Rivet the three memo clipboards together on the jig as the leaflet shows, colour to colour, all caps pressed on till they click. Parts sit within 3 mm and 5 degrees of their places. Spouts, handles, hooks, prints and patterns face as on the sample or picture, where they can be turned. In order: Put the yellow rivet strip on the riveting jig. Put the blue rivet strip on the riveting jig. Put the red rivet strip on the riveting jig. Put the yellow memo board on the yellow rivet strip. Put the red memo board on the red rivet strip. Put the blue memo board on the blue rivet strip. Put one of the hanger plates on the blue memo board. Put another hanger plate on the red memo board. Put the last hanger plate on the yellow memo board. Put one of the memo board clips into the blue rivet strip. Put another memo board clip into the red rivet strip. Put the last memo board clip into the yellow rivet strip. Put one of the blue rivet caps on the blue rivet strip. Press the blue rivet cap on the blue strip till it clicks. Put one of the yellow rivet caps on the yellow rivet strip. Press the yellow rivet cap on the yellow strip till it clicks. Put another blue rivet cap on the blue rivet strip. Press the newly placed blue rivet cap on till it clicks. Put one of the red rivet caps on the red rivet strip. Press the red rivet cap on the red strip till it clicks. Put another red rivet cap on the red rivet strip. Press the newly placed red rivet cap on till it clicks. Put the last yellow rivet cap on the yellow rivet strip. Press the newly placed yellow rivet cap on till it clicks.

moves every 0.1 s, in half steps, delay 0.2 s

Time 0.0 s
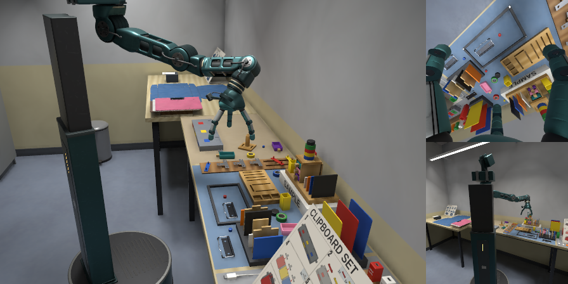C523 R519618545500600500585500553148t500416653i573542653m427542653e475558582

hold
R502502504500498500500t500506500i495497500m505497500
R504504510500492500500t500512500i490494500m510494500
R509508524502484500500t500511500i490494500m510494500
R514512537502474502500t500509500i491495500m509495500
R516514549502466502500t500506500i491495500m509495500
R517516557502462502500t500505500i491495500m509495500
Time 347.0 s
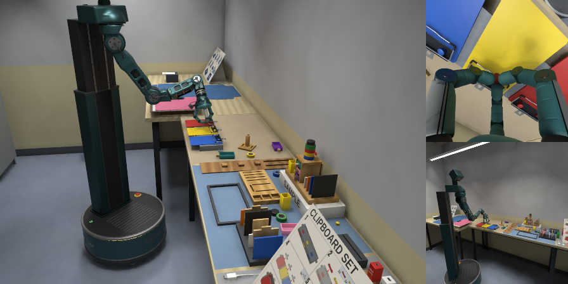C523 R492673714513598488473515595008t500487636i510506636m490506636e418634720

R510502561498482499500i495495496m504494496
R514502579498476499500i495495496m504494497
R514504590498472499500i495495496m504494497
R514504596500470500500i495495496m504494496
R513506594501470498500i495495496m504494496
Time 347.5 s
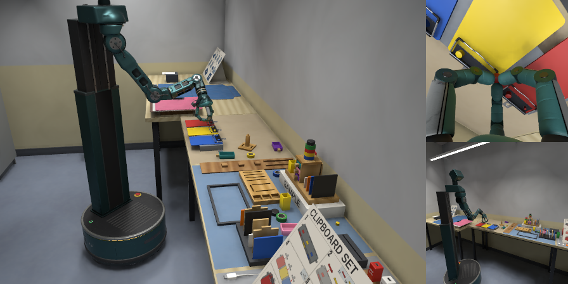C523 R494674729515598489459516590008t500487636i510506637m490506637e419632727

R513506583501474498500i495495496m504494496
R510506567500478500500i495494495m504494495
R507504547502486501500i496495496m504494496
R504502531503490499500i496495496m504494496
Ri496495496m504494496
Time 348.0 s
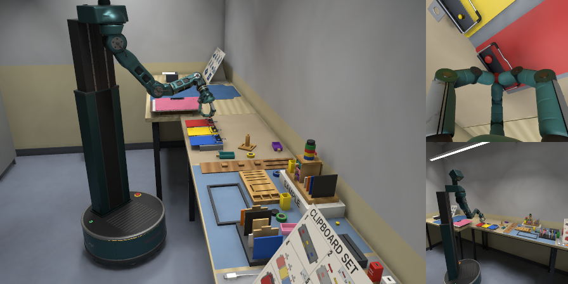C523 R497675750517598492439517578008t500487636i510506637m490506637e420628735

Ri496495496m504494496
R501500498500500500500i496495496m504494496
Ri496495496m504494496
Ri496495496m504494496
R499500502i496495496m504494496
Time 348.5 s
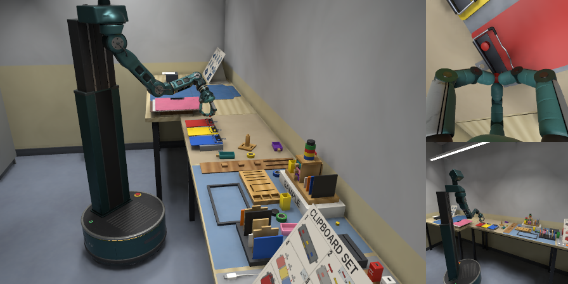C523 R498675753518598494437516576008t500487636i510506637m490506637e420628735

R498506506i496495496m504494496
R497512509i496495496m504494496
R495516513i496495496m504494496
R495514513i496495496m504494496
R497510508i496495496m504494496
R499508502i496495496m504494496
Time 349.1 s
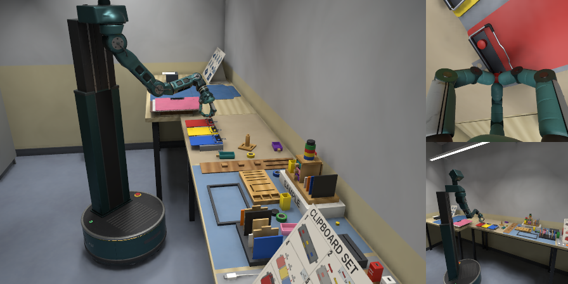C523 R497678755518598494437517576008t500487636i510506637m490506637e420628737

R500508500i496495496m504494496
R500508500i496495496m504494496
R500508500i496495496m504494496
R500506500i496495496m504494496
Ri496495496m504494496
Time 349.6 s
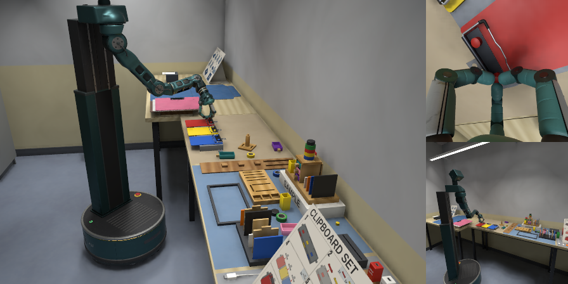C523 R497680756518598494437517576008t500487636i510506637m490506637e420628737

Ri496495496m504494496
Ri496495496m504494496
Ri496494496m504494496
Rt500504497i497496497m503496497
Rt500501499i499499499m501499499
Rt500499500i501500500m499500500
Rt500498500i501501500m499501500
Rt500497500i502501500m498501500
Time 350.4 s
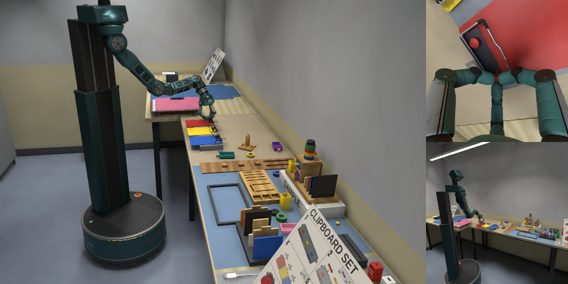C523 R497681756518598494437516576008t500487636i510506636m490506637e420628737

Rt500496500i505503500m495503500
hold
hold
hold
R501496498
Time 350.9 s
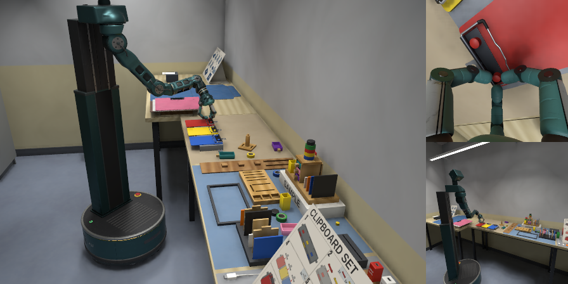C523 R497681756518598494437516576019t500482636i515509636m485509637e420628737

R501492498
R501490498
R501490498
R501492498
hold
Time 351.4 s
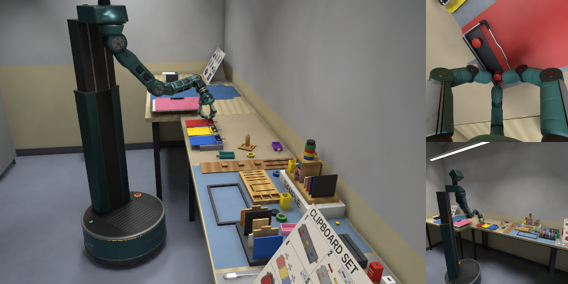C523 R497679755518598494437516576019t500482636i515509637m484509637e420628737

hold
Rt500501501i499500500m501500500
Rt500505501i496497500m505497500
R500502500t500505500
R500504500t500505500i496497500m505497500
R500504500t500505500i495497500m505497500
R500504500t500504500m505497500
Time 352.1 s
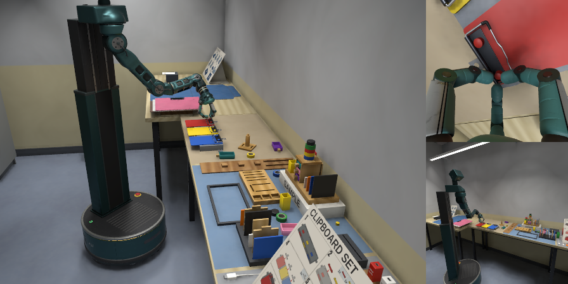C523 R497679755518598494437516576010t500487637i512507637m488507637e420628737

R500508500t500505500i495497500m505497500
R498512499t500505500i495497500m504497500
R498516499t500503498i496498497m504498497
R494524498t500503498i496498497m505497497
R493534495i495497497m505497497
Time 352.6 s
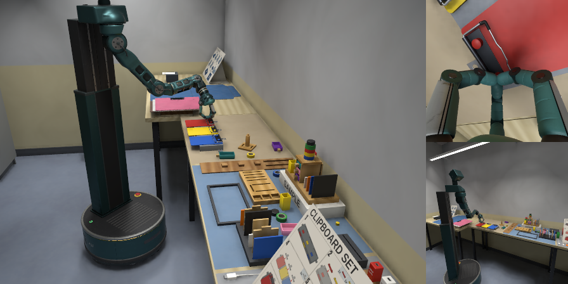C523 R497680755518598494437517576000t500492638i507504638m493504638e420628736

R491542495t500510493i487492490m513492490
R489552494t500516488i479488481m521488481
R489550494t500518486i476486477m524486477
hold
hold
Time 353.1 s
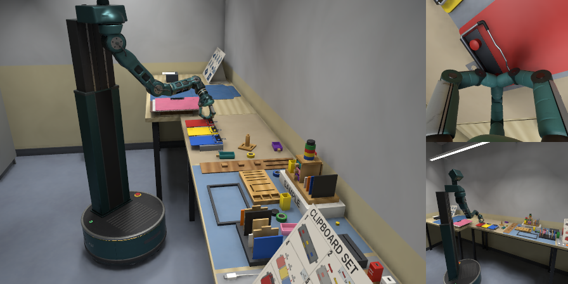C523 R497682755521598495437518576000t500494634i506504634m494504634e420628736

R491536495t500515489i479488482m522488481
R493522495t500505496i490494492m510494492
R498496489500502506500t500493501i504502500m496502500
R501466479502502505500t500488502i510506502m490506502
R505434457509504503500
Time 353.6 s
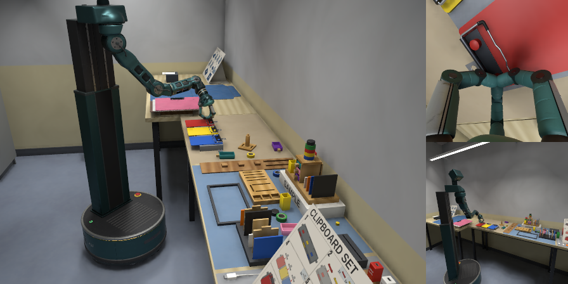C523 R497681755519598494437517576000t500493634i506504634m494504634e420629736

R505420438516506502500
R505422421520508503500
R506428411522510504500
R508432407522510504500
R508434407522510504500
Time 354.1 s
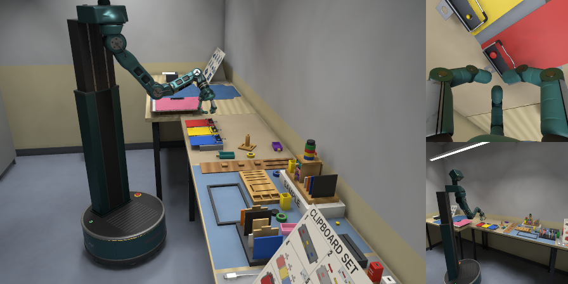C523 R498665741516599506441505580020t500482636i516509636m484509636e422631726

R506436413520510503500
R504444423518508502500
R502460446514506503500
R504474465510504501500
R501488485
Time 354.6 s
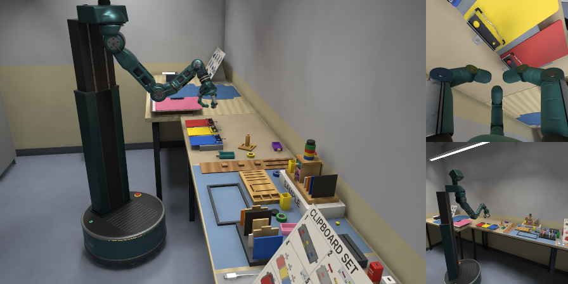C523 R499649719515596523448488584021t500482636i516509636m484509637e428628714

hold
R500500500
hold
hold
B505500495
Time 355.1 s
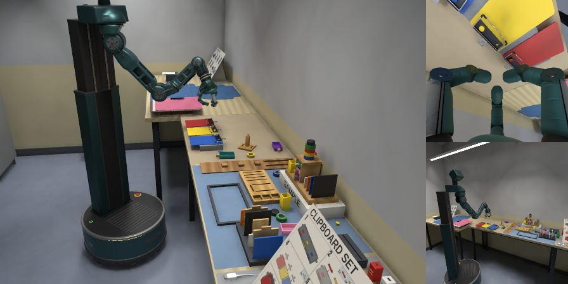C523 R500646716515596525449485585021t500482636i516509636m484509637e429627712

B514500488
B524499477
B534499467
B543498459
B551498453
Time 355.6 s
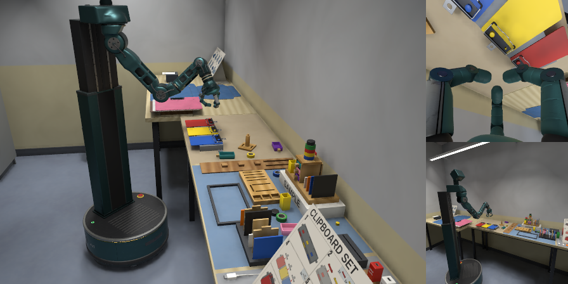C523 R506646704516596524454486587021t500482636i516509636m484509637e435628703

R502500494 B557497447
B563497443
B567496438
B570496436
B572495434
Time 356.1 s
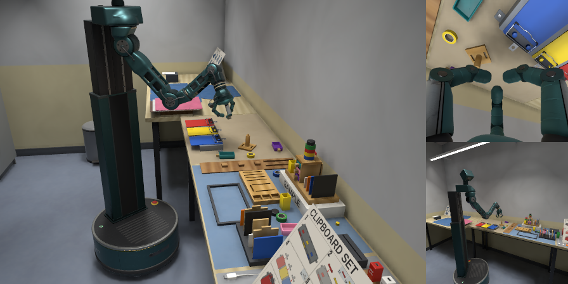C523 R523646656521596521471486595021t500482636i516509636m484509637e454627669

R498500498 B572495436
B570495437
B567496441
B562496445
B557497450
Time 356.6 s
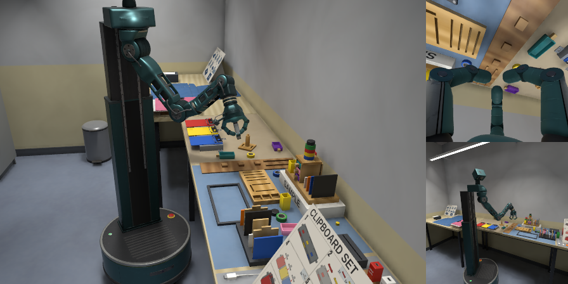C523 R531647588525596515496485599021t500482636i516509636m484509637e466627623

B550497456
R499498504 B542498464
B532498472
B522499481
B513499489
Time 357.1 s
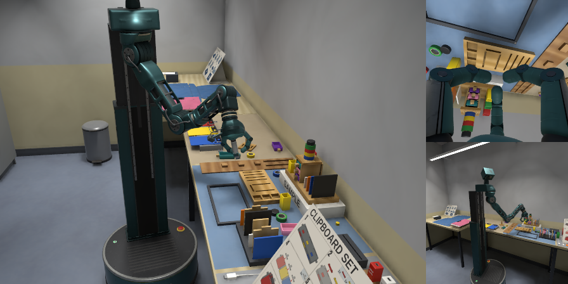C523 R528647552527596512509485598021t500482636i516509636m484509637e469627592

R501498508 B506499497
B508499503
B517499509
B528500517
B538500526
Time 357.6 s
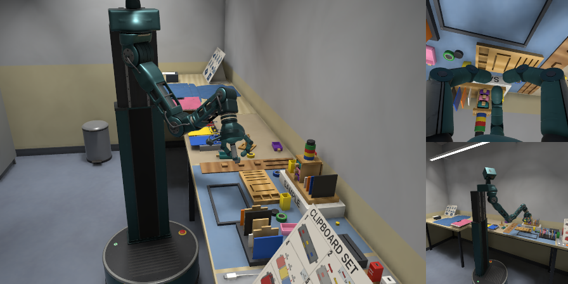C523 R529646547527596511511486598021t500482636i516509636m484509637e470628585

B547501531
R503502497 B555501535
B561502540
B565503542
B569503545
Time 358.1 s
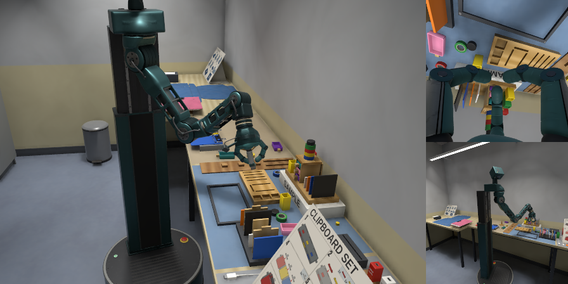C523 R545646533526596514501486599021t500482636i516509636m484509637e483627567

B571503544
B572503543
B571504543
R500500502 B568504541
B563503537
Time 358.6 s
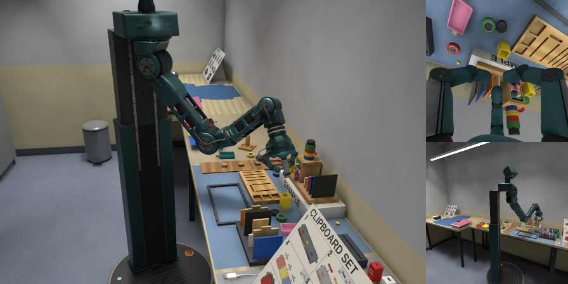C523 R572647519524596518486485598021t500482636i516509636m484509637e505627543

B558503532
B551502529
B543502524
B534502518
R496498502 B525501513
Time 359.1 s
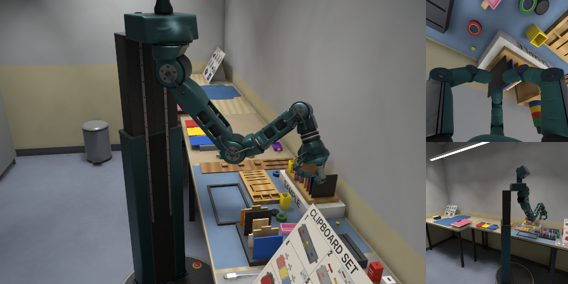C523 R596647511521596521474485595021t500482636i516509636m484509637e525627527

B515501505
hold
hold
hold
R500498502
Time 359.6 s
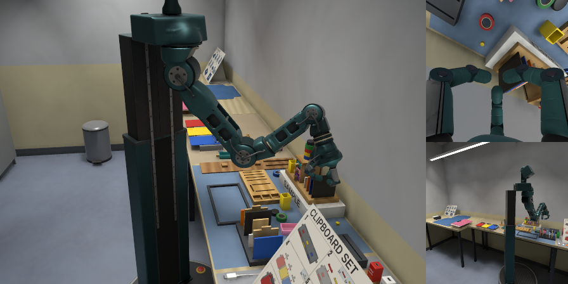C523 R600647509521596521472485595021t500482636i516509636m484509637e530628523

hold
hold
hold
hold
R504512498 B500500500
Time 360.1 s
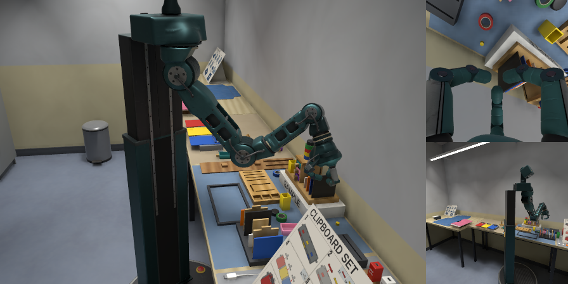C523 R600647509521596521472485595021t500482636i516509636m484509637e530627523

R510528497
R519554492
R527576488
R531594487
R535600485
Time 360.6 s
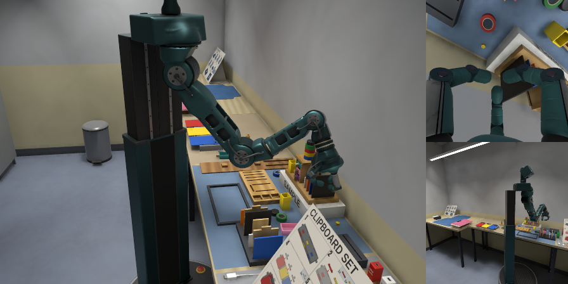C523 R604659507520596521472485595021t500482636i516509636m484509637e529629523

R535598485
R531586487
R523564490
R515540493
R508518497
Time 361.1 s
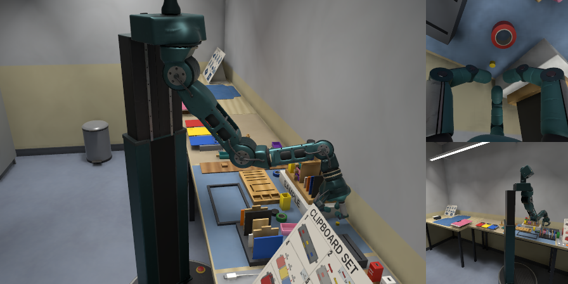C523 R611680505520596521472485595021t500482636i516509636m484509637e530627522

hold
hold
hold
R507512507500498500500
R515524513
R517534516
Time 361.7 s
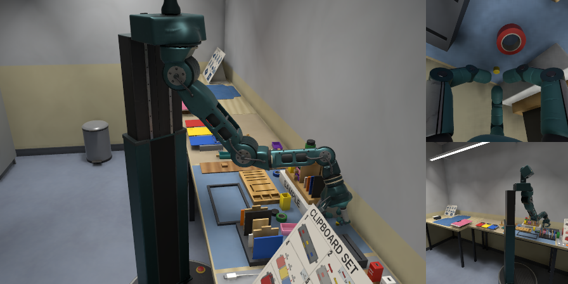C523 R613683505521596521472485595021t500482636i516509636m484509637e531626522

R515538513
R509532509
R504520504
R502508500
hold
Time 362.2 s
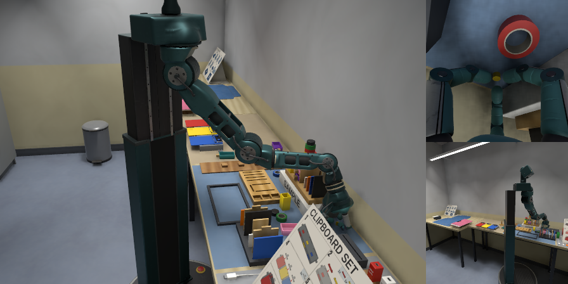C523 R616691507520596521471485595021t500482636i516509636m484509637e535624523

hold
hold
Rt500505500i496498500m504497500
hold
Rt500505500i496498500m504497500
Rt500504500i496498500m505497500
